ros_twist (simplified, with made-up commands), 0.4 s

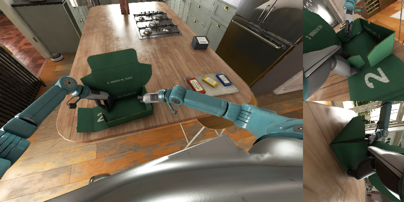R 478 -119 948, 65 3 -76, 13 98 15, 21, tips 16 37 123, 21 70 125, 4 75 124. L 494 116 936, -17 -4 -98, -14 99 -2, 0, tips 14 -39 124, 20 -52 125, 4 -52 123. Base. Head -18 55. Camera 99 -23 1475, 55 -18 -82, -31 -95 0

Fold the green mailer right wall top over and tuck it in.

right_twist: {linear: {x: 0.000, y: 0.001, z: -0.001}, angular: {x: -0.01, y: 0.00, z: 0.02}}
right_gripper: {position: 0.000}
right_thumb: {thumb_x: 0.005, thumb_y: 0.035, thumb_z: -0.016}
right_index: {index_x: 0.001, index_y: -0.022, index_z: -0.008}
right_middle: {middle_x: 0.000, middle_y: -0.014, middle_z: -0.003}
left_twist: {linear: {x: 0.000, y: 0.000, z: 0.000}, angular: {x: 0.00, y: 0.00, z: 0.00}}
left_gripper: {position: 0.001}
left_thumb: {thumb_x: 0.000, thumb_y: 0.000, thumb_z: 0.000}
left_index: {index_x: 0.000, index_y: 0.000, index_z: 0.000}
left_middle: {middle_x: 0.000, middle_y: 0.000, middle_z: 0.000}
cmd_vel: {linear: {x: 0.000, y: 0.000}, angular: {z: 0.000}}
head: {pan: 0.00, tilt: 0.00}
